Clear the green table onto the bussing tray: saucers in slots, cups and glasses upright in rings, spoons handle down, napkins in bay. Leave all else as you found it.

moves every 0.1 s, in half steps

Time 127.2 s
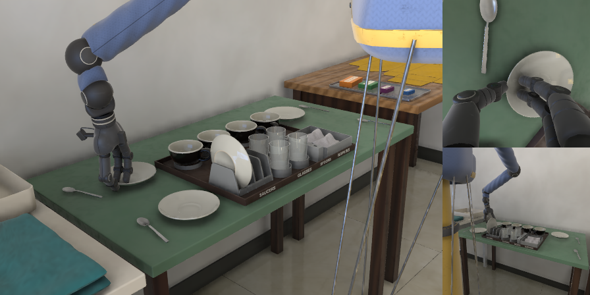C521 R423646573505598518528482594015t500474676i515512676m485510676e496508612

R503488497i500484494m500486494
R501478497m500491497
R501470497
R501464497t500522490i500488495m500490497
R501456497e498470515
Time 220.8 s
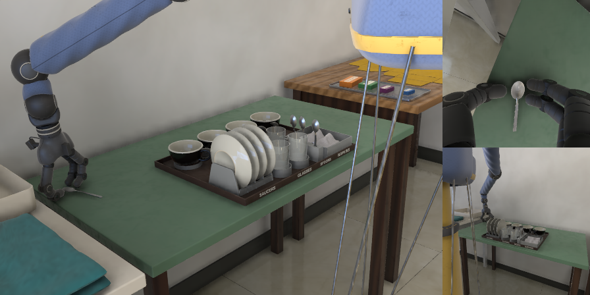C521 R387652571506599513541486590034t500471659i515527660m485528661e477514574

R504496499
Rt500500501i500499500m500499500
Rt500505500i500495500m500494500
hold
Ri500495500m500494500
Rt500503500i500495500m500494500
Ri500495500m500494500
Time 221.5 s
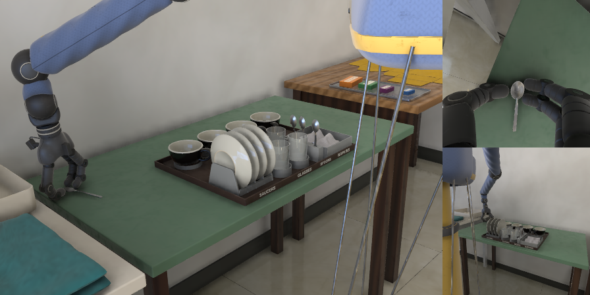C521 R387652571506599513541486590023t500476659i515522660m485521661e477514575

Rt500503500i500495500m500494500
Rt500503500i500495500m500494500
Rt500504500i500495500m500494500
Rt500499500i500495500m500499499
Ri500495500
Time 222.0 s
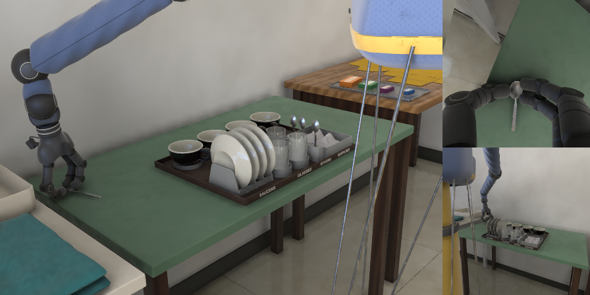C521 R387652571506599513541486590014t500479659i515515661m485516662e477514575

R503500497t500501499i500499499m500497498
Rt500504498m500496498
Rt500505498i500499499
Rm500495499
Ri500498499
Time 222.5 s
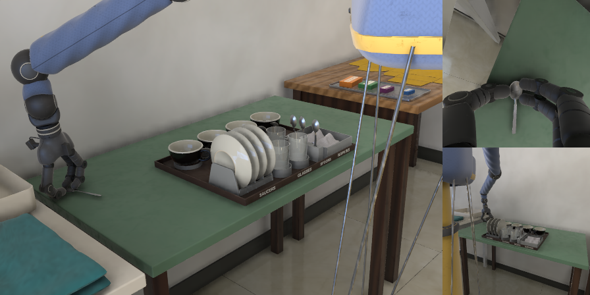C521 R387652571506599513541486590014t500479658i515514660m485516661e477514574

Rm500495498
hold
hold
R504488499
R504482499
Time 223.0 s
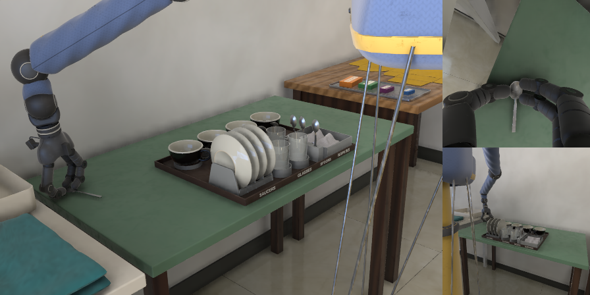C521 R387651571506599513541486590013t500479658i515514660m485516661e477513575

R502478499
R506474500500504500500t500504499i500497498m500495497
R522464504497516505500
R539458511495530510500e541480605
R552458519491540513500e556486621
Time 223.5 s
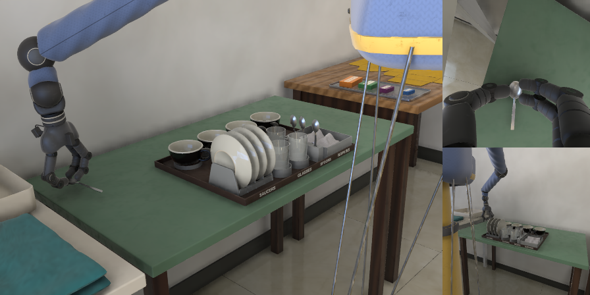C521 R391644572503599511552489585013t500479659i515514659m485515661e482509591

R558462520488546514500
R563466520485550513500
R565466520483556514500
R570468522481560514500
R577468526479564513500
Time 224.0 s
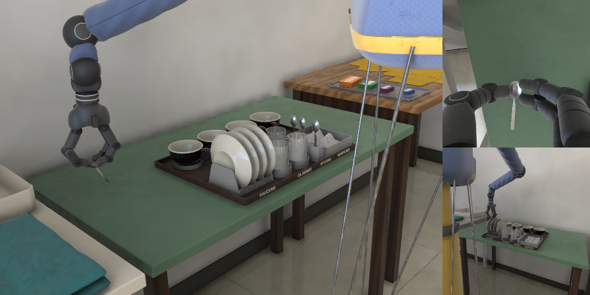C521 R408635577491600499586508551013t500479659i515513659m485515661e506510624

R584466526474568512500
R586466528472572511500
R591468530467576508500
R598468533462580505500
R602468533458580505500
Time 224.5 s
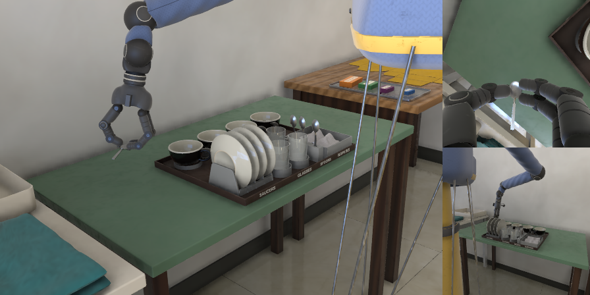C521 R431626585476596484596521480013t500479659i515513659m485515661e545514648

R602468533454580502500
R600468532451578498500e661482553
R600470532448576495500e658470545
R600472534446574494500e656462538
R600474534445572490500e649454529
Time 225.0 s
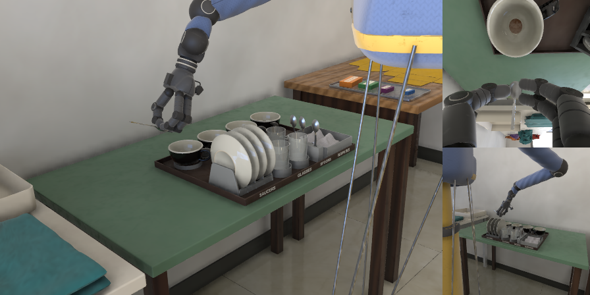C521 R458617594460585467556494417013t500479659i515513659m485515661e588509662

R600474532441570487500e639444522
R600474532437568486500e629434517
R600476532436564484500e613426513
R600478532433562481500
R600480532431558480500t500505497i500498499m500496498
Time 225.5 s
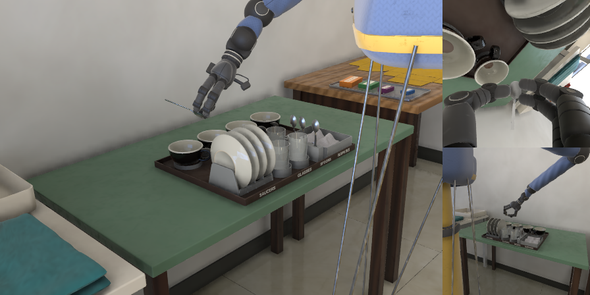C521 R484610602446569452495440420013t500479659i515513659m485515661e620491666

R599480530430554478500
R599482530427550474500
R599484528427548472500
R599486528424544471500
R597486529423540469500
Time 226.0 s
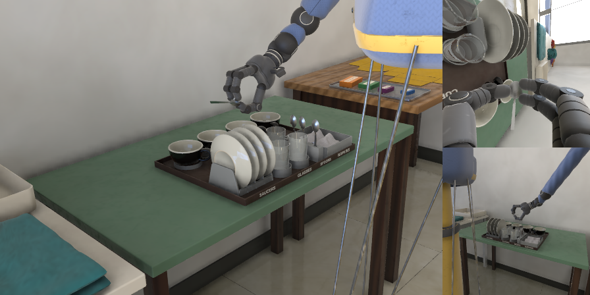C521 R509605610435548441451414485013t500479659i515514659m485515661e634473666

R597490529423534467500
R593492524425530469500
R588496521428526470500
R581500519430520469500
R574502517432516471500
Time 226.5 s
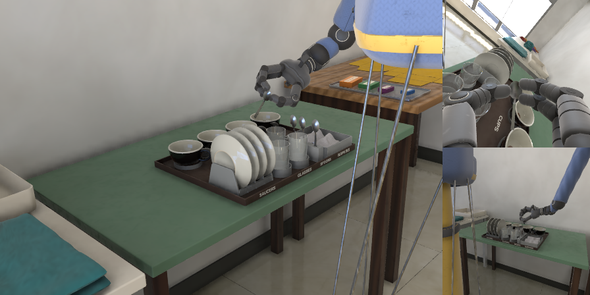C521 R533603617429525434433447551013t500479659i515514659m485515661e637472666

R569510514435512472500
R566518509437510473500
R556526504444508475500
R536534495461504483500
R516534491476502491500
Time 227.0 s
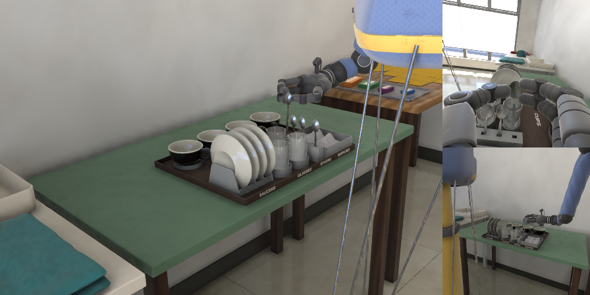C521 R547608620428507431431496572013t500479659i515514659m485515661e639488663

R504518492
hold
R501498497500500500500
hold
hold
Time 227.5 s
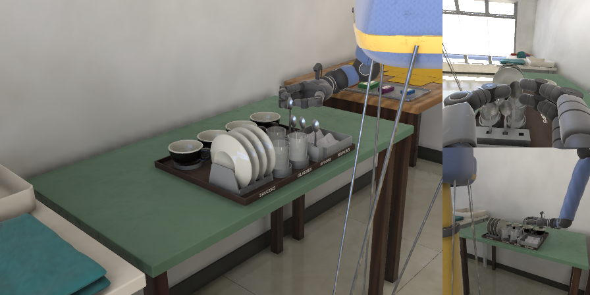C521 R548610619427505431431501573013t500479659i515514659m485515661e639492662

R497496490
R490496482
R490498480
R492498481
R496496487
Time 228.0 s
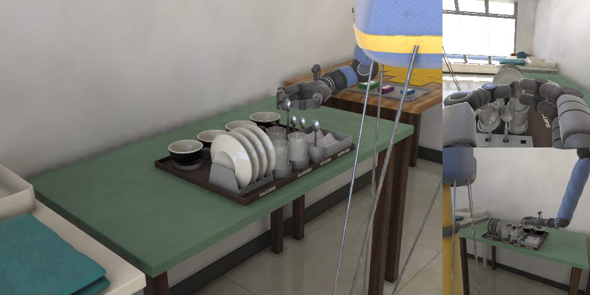C521 R546610616427505431431501573013t500479659i515514659m485515661e639492662

R498496494
hold
hold
R504498505
R508496512
R511496515
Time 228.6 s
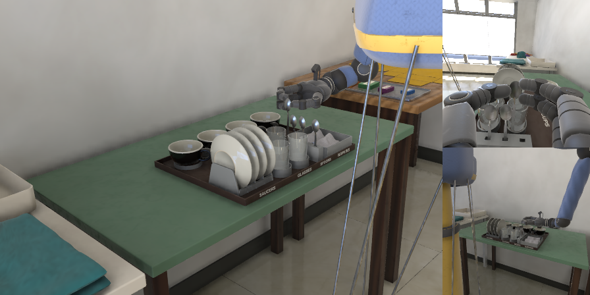C521 R546610617427505431431501573013t500479659i515514659m485515661e639492662

R512496517
R509498516
R509498514
hold
R502496499
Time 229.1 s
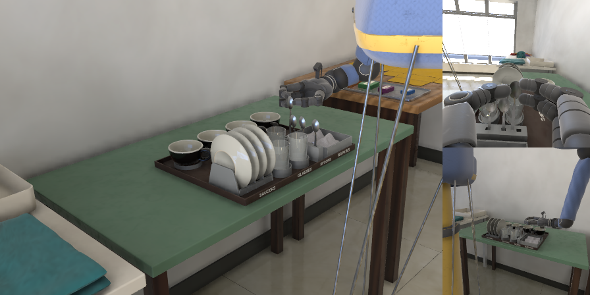C521 R548610622427505431431501573013t500479659i515514659m485515661e640492662

hold
hold
R493498504
R486500510t500506496m500496499
R484504509e491520497
R487506504
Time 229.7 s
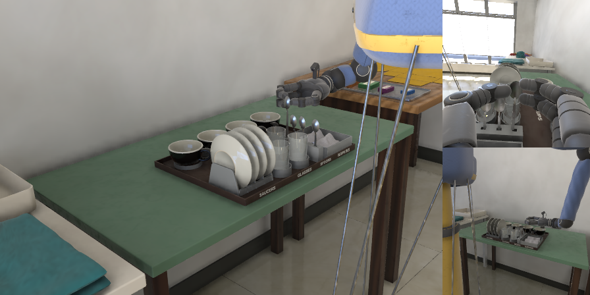C521 R546611624428505431431501573013t500480658i515514660m485516661e639494661

R491502499
R499500496
hold
hold
hold
R503502497
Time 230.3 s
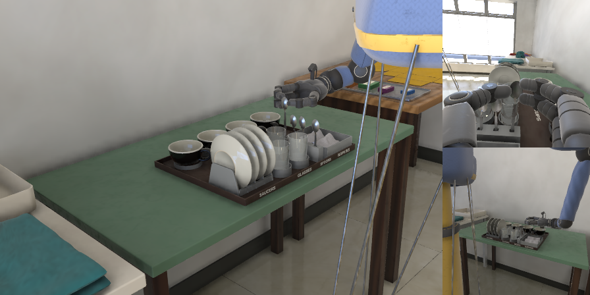C521 R545612624427505431431501573013t500480658i515515660m485516662e638495661

R503504495
R501496497
R502496499t500504498
hold
hold
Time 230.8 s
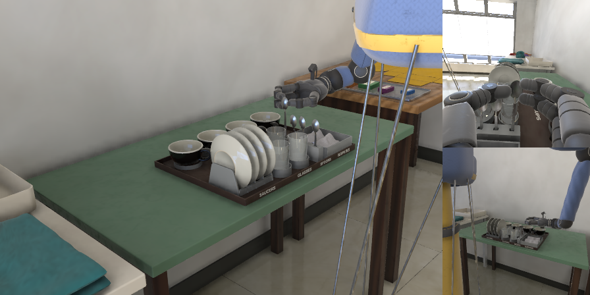C521 R545612624427505431431501573013t500480658i515515660m485516662e638495661

hold
hold
R503492497
R505486494
R508488491
R513492488
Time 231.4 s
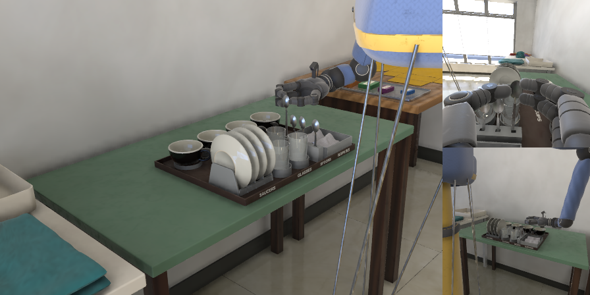C521 R546610623427505431431501573013t500480658i515515660m485516662e638493662

R517496486i500495498
R515500487
R510500491
hold
hold
hold
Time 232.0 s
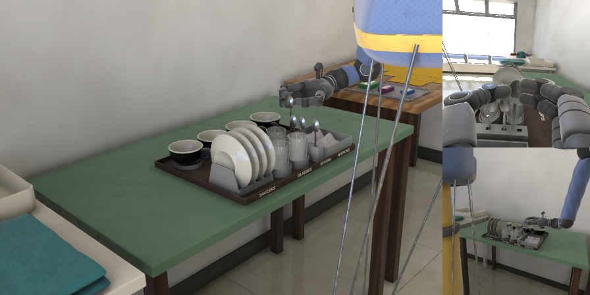C521 R549610621427505431431501573013t500480658i515515660m485516662e639492662

R491496505
R484498509
R481504508
R482506503
R489504499
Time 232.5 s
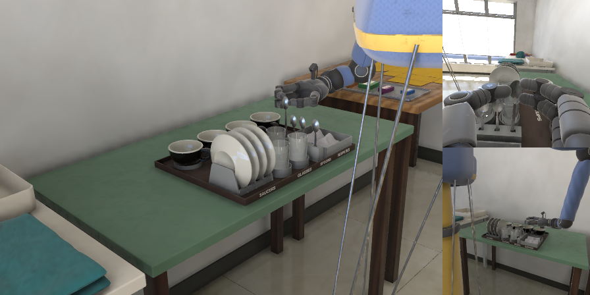C521 R545612624428505431431501573013t500480658i515515660m485516662e638495661

hold
hold
hold
R503498497
R505500496t500504499i500495497m500495497
R505502494
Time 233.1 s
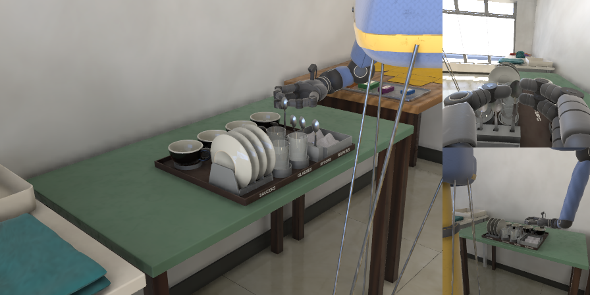C521 R545612624427505431431501573013t500480658i515515660m485516662e638495661

R501496497
R501496497
hold
hold
hold
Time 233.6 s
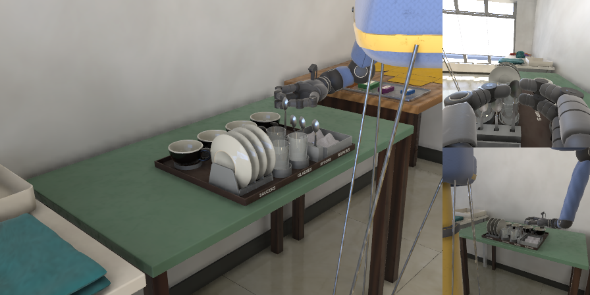C521 R545612624427505431431501573013t500479659i515514660m485515661e638495661

hold
R503490497
R505486496
R508488493
R514494490
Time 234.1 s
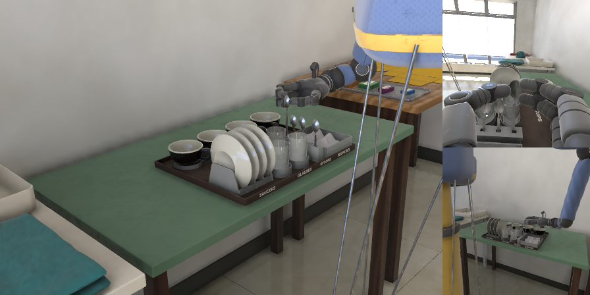C521 R546610623427505431431501573013t500479659i515514660m485515661e639493662

R517498488
R517500488
R512498492
hold
hold
hold
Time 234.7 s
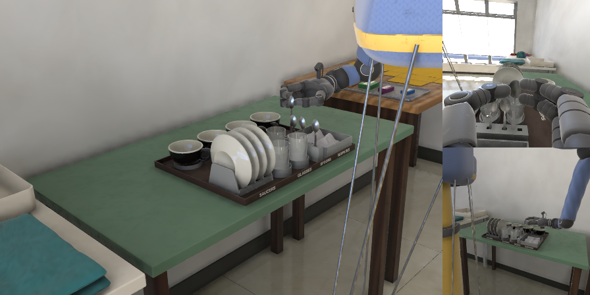C521 R549610621427505431431501573013t500479659i515514660m485515661e639492661

R490498503
R481500508
R479506506
R482508501500502500500
R489504499
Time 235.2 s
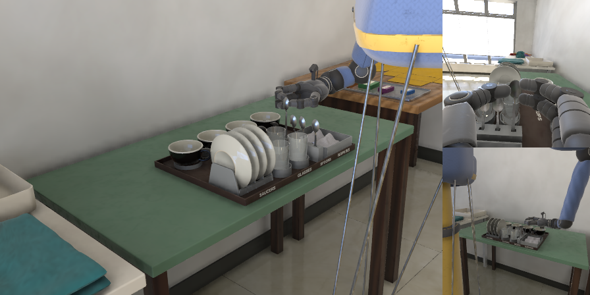C521 R545612623427505432432501573013t500479659i515514660m485515661e639495661

Rt500505497m500497499
hold
hold
R501498496
R501500496
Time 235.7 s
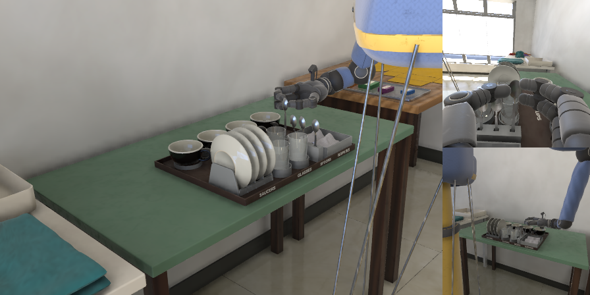C521 R545612623427505432432501573013t500479659i515514660m485515661e639495661

R500502494
R498504494
R498504494
R499504496
R501506497
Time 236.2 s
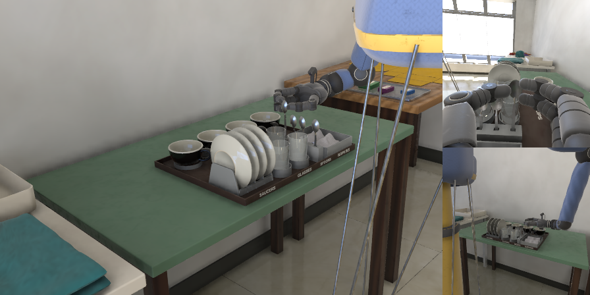C521 R544614623427505432432501573013t500479659i515514660m485515661e638497661

R501506497
R501508496
R499508496
R499508498
R501508497
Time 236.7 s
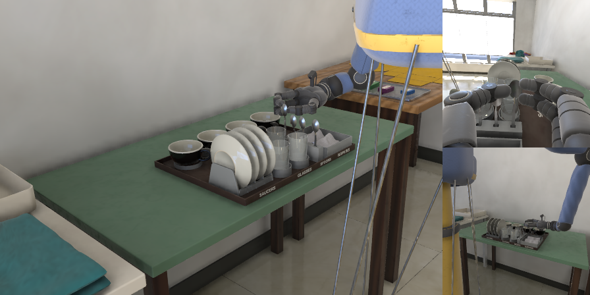C521 R544617623427505432432501573013t500479659i515514660m485515661e638500660

R501508497
R501506497
R501506497
R501508497
R501508497
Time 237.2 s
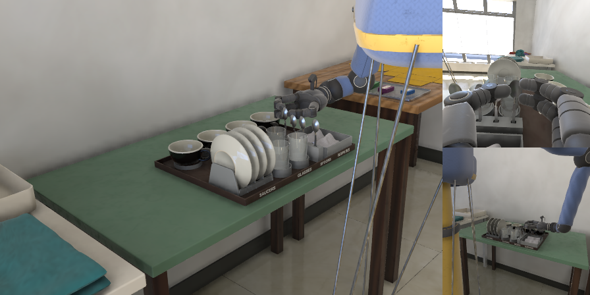C521 R544620623427505432432501573013t500479659i515514660m485515661e638503659

R499508498
R499508496
R501508496
R501508497
R501508497
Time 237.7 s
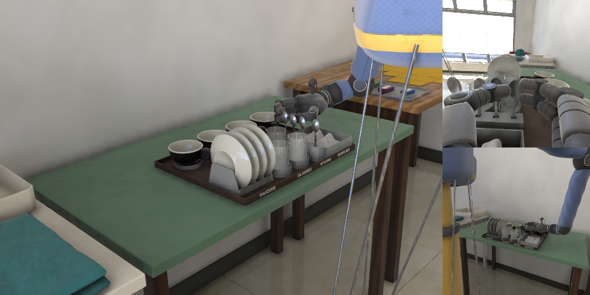C521 R544623623427505432432501573013t500479659i515514660m485515661e638506658

R501496497
hold
hold
hold
hold
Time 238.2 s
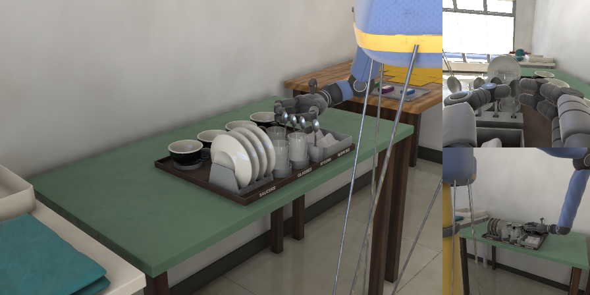C521 R545623623427505432432501573013t500479659i515515660m485515661e638506658

hold
Rm500498500
Rt500503499i500498499m500499500
Rt500499500i500501500m500501500
Rt500498500i500502500m500502500
Rt500497500i500503500m500503500
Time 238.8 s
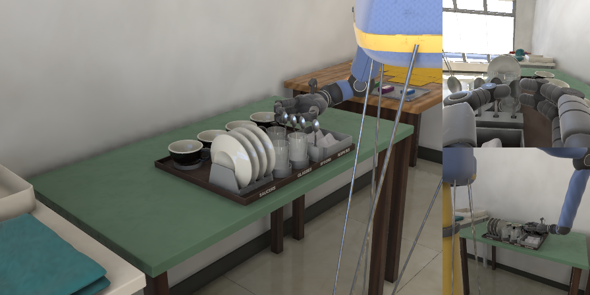C521 R545623623427505432432501573015t500478659i515516660m485516661e638506658

Rt500495500i500506500m500507500
Rt500494500i500509500m500510499
Rt500496499m500508499
hold
hold
hold
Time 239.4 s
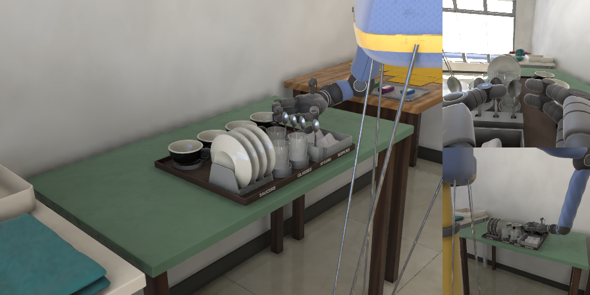C521 R545623623427505432432501573030t500472658i515525660m485526660e638506658

R508496504
R519494515t500501501
R532480528
R542460535t500501500
R545438536
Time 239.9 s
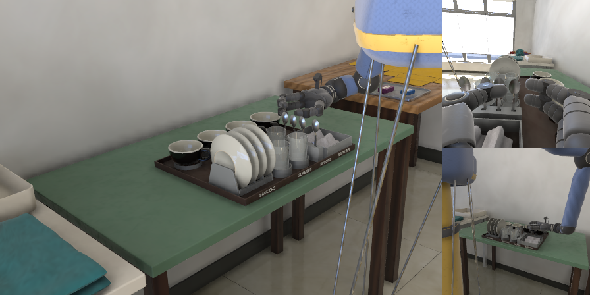C521 R551619629427505432432501573030t500473659i515525660m485526660e641502658

R539422532
R529410525
R519406515
R511414509
R505432503
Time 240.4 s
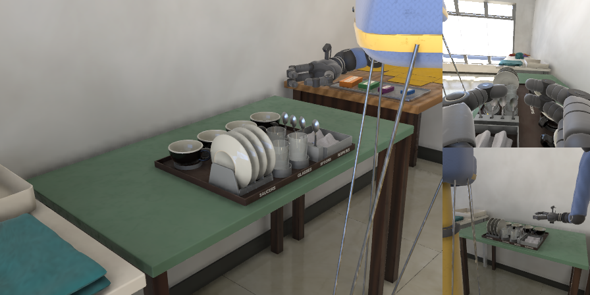C521 R558597636427506432432501573030t500473658i515525660m485526660e642481663

R503458497
hold
hold
hold
R499496496
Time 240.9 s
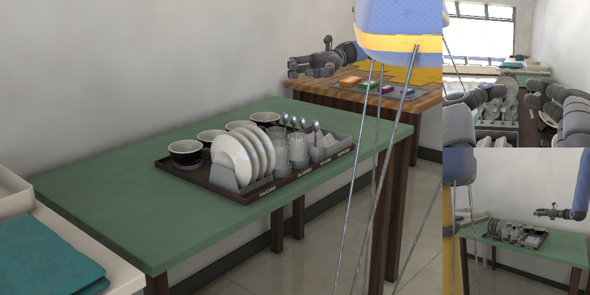C521 R559592636427505432432501573030t500473658i515525660m485526660e641477664

hold
hold
hold
hold
hold
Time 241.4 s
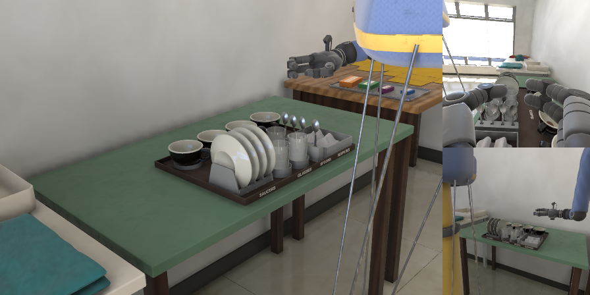C521 R558592636427505432432501573030t500473658i515525660m485526660e641477664

hold
hold
hold
hold
hold
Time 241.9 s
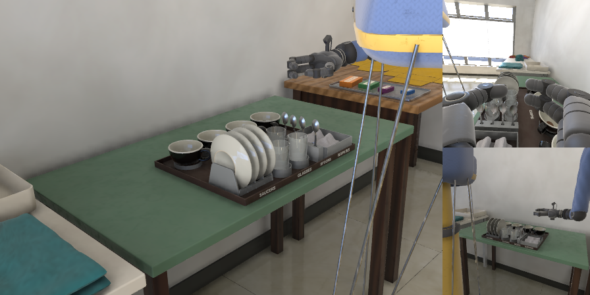C521 R558592636427505432432501573030t500473658i515525660m485526660e641477664

done
